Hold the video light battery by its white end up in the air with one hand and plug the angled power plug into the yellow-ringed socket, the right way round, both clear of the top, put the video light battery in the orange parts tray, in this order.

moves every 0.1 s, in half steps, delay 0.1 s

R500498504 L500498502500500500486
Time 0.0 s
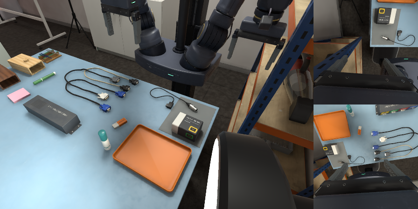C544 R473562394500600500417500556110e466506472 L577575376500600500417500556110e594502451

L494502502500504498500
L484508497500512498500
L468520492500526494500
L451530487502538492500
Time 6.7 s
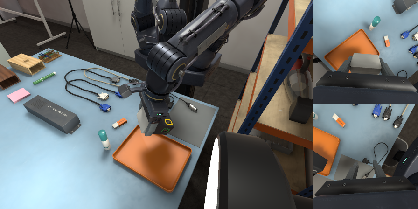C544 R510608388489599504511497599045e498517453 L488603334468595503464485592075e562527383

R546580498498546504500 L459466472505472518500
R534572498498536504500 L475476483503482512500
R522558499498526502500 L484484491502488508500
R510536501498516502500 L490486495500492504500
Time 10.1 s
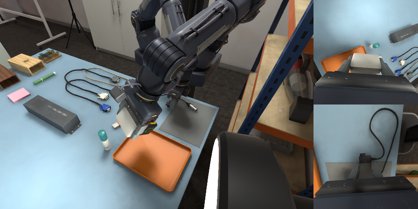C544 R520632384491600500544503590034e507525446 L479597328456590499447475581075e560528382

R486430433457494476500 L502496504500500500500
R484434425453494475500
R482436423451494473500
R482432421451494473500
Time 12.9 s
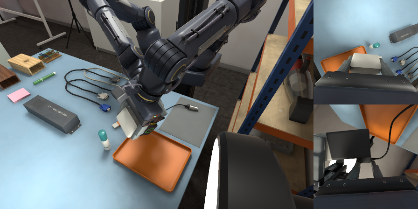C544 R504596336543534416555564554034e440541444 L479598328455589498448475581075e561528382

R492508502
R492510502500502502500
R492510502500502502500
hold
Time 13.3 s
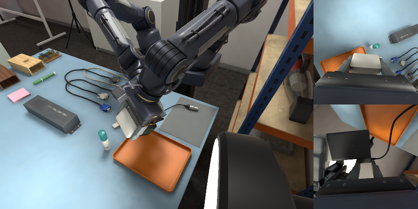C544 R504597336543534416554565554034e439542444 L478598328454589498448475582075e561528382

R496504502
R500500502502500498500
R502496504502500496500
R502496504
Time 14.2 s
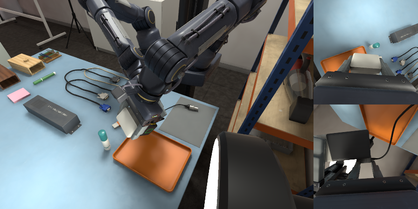C544 R504596336543534416555564554034e439542444 L479598328455589498448475581075e561528383

R502500504500500500540
R500500502500500500540
R500500502500500498540
R500496502500500498540
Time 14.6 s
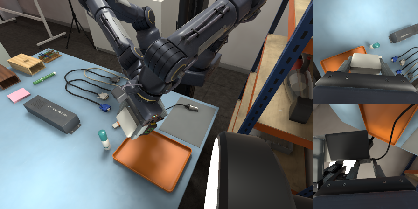C544 R504596336543534416555564554057e439542444 L479597328455589498447475581075e561528383

R500496504500500500536
hold
hold
hold
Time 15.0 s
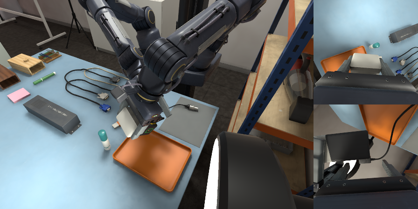C544 R504596336543534416555563554100e439542444 L479597328455589498447475581075e561528383

R495496512
R487490527498498504500e487486519
R480492531489492515500e477494523
R479506521476484531500e465522512
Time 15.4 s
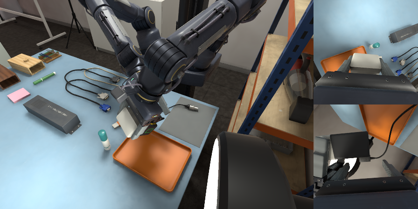C544 R502595340543534416551568553100e437540447 L479597328455589498447475581075e561528383

R482520507466476544500e460546500
R484524501461472550500
R484524499459472552500
R486522499459474552500
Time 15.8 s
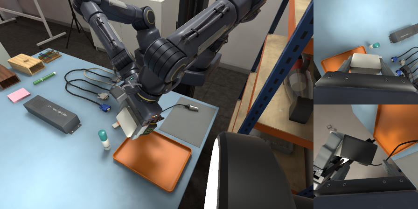C544 R498600340548528417513591538100e429550447 L479597328455589498447475581075e561528383

R486516499461474554500
R486508497461476556500
R486502495461480556500
R490500493463482556500
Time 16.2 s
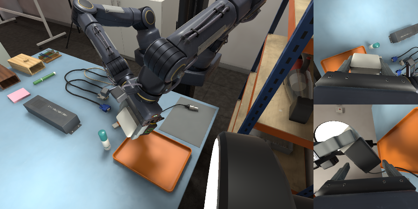C544 R495603339552525418469595510100e424559448 L479597328455589498447475581075e561528383

R495498490463484556500e508500492
R499500484465484550500e513500489
R505502476474488541500e513514483
R513506473487494521500e513528477
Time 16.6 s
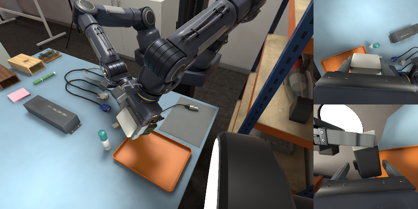C544 R494603335552525418437576483100e426559445 L479597328455589498447475581075e561528383

R515504479494498508500e513526479
R509500490e507514490
Re500506498
R502498504500500500500
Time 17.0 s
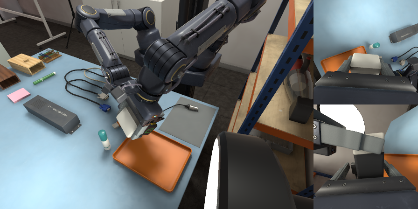C544 R496604331552525418434573481100e428562443 L479597328455589498447475581075e561528383

hold
hold
hold
R502498506500500500460
R502498506500500500460
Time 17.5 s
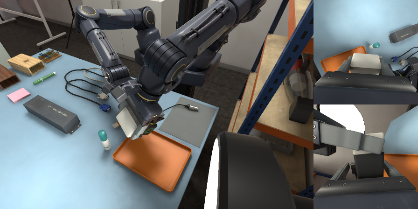C544 R496604332552525418435573481100e428562443 L479597328455589498447475581075e561528383

R500498504500500500460
hold
R500498504500500500460
R502500504500500502460
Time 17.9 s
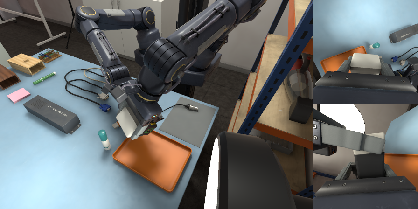C544 R496604332552525418434573481071e427563443 L479597328455589499448475582075e561528382

R502498504500500500460
R502498504500500500460
R500498504500502500460
R500498502500502502460
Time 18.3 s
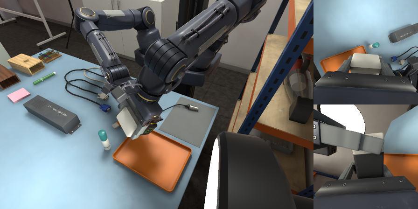C544 R496604332552524418435573480069e427563443 L479598328455589499448475582075e561528382

hold
hold
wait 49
R500498502500500502519
hold
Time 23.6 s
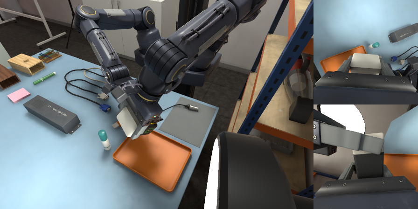C544 R496604332552524418435573480069e427564443 L479597328455589499448475582075e561528382

hold
hold
hold
hold
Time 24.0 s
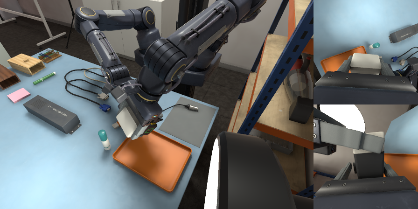C544 R496604332552525418434573480088e427563443 L479597328455589498447475581075e561528383

R500498506
R499500524
R498504544
R491504564
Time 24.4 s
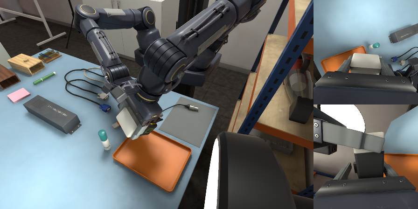C544 R496604334552525418434573480088e428556445 L479597328455589498447475581075e561528383

R486506575
R477500583 L502500506498506494500
R471490587 L504508508499514486500
R465484584 L505518510497524476500
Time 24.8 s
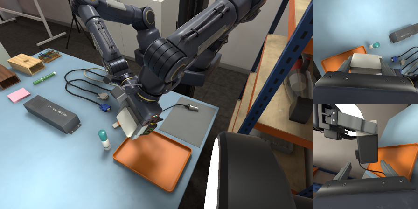C544 R492605350551525418434573481088e425545454 L479598328458591499449477583075e559529382

R466482576e471468563 L509526513496532470500
R473482561 L509530515496536466500
R484486541 L511530513496536464500
R493492522 L511530513496538462500
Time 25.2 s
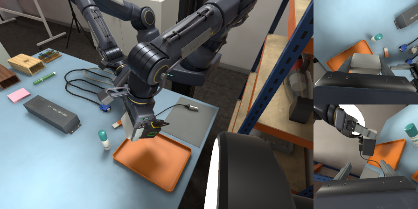C544 R486602364551525418434573481088e421539466 L481604330479598503467490594075e549533381

L511528511496538464500
L511530511496538464500
L511534511496538462500
L511542511494538462500
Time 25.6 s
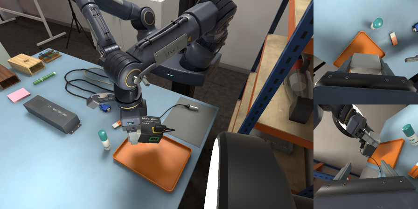C544 R485601366552525418434573481088e420539466 L483612332506600502493499600075e537538381

L512550509494534464500
L510548509498526472500
L506542506499518482500
L504524502499510490500
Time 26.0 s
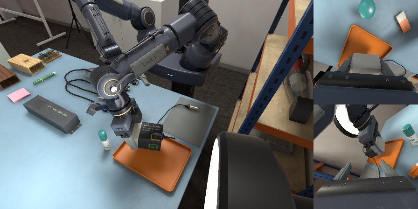C544 R485601366552525418434573481088e420539466 L485623333528596495516501599075e528544382

hold
hold
hold
L502496504498500498500
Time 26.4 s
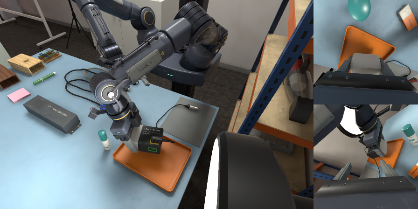C544 R485601366552525418434573480088e420539466 L485625333530595494518501598075e528545382

L502504502
L502518502
L502532500500500498500
L502540500
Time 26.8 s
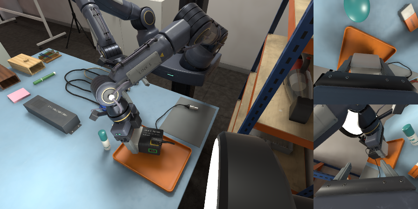C544 R485601366552525418434573481088e420539466 L485630333531595493518501598075e527547381

L504536500
L502524502
L502512502
L500504504500500498500
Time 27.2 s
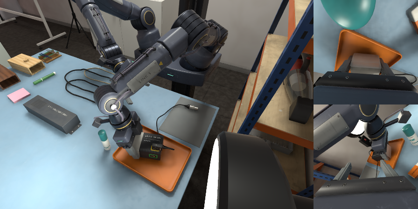C544 R485601366552525418434573480088e420539466 L485636333532594493518501598075e526550380

R500500502
hold
hold
L502504502500500504515
hold
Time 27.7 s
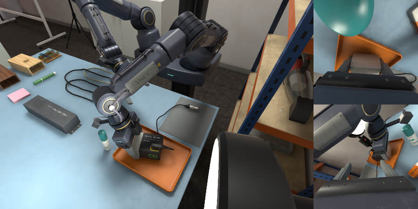C544 R485601366552525418434573481088e420539466 L485636333533594493519500598075e525551380

hold
L502502500498498504500
hold
R502498502
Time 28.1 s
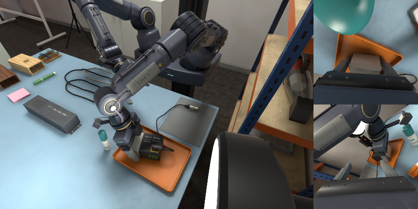C544 R485601366552525418434573480088e420539466 L486636333532595493518501598090e526550380

L498488502
L494466504
L490440503
L488418503
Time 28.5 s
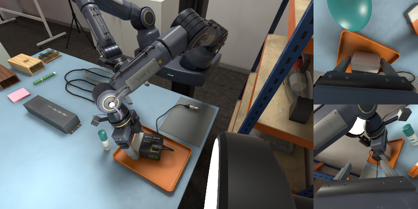C544 R485601366552525418434573480088e420539466 L484630333531595493519501598090e526548381

L488414503
L490432505e500490508
L496456504
L500482502
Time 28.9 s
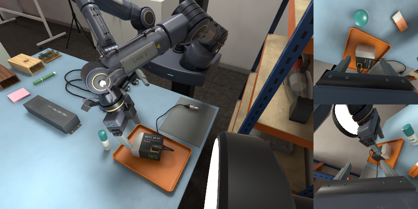C544 R485601366552525418434573480088e420539466 L482616334531595493518501598090e526544383

L500494502
hold
hold
hold
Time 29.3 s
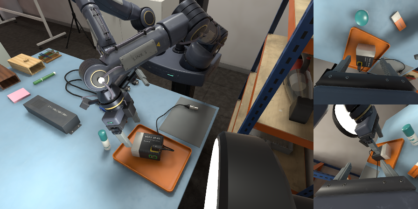C544 R485601366552525418434573480088e420539466 L482615334531595493518501598090e526544384

hold
hold
hold
hold
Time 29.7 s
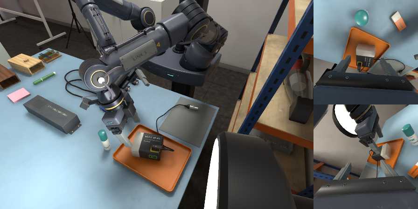C544 R485601366552525418434573480088e420539466 L482615334532595493518501598090e526544384

hold
hold
hold
hold
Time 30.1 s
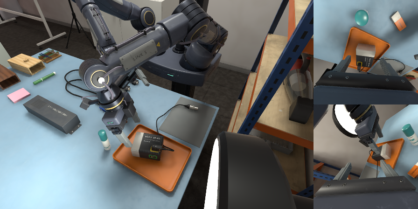C544 R485601366552525418434573480088e420539466 L482615334532595493518501598090e526544384

done
